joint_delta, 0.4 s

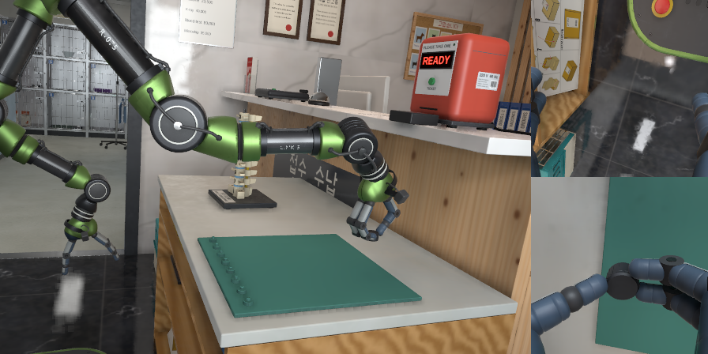R joints 14 35 61 21 -54 149, 747 -348 818, 11 1 -99, -98 -18 -11, 18, tips 0 -18 129, 12 16 130, -12 19 131. L joints 4 -33 92 0 -85 0, 165 226 548, 24 2 -97, -97 -7 -24, 126, tips 0 75 145, 12 -74 147, -12 -74 147. Torso joints 583. Base. Camera 172 -1076 1118, 38 90 -21, 93 -36 9

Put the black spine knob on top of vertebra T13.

R444467641572340407484t500507497i500495498m500491496 B500500500
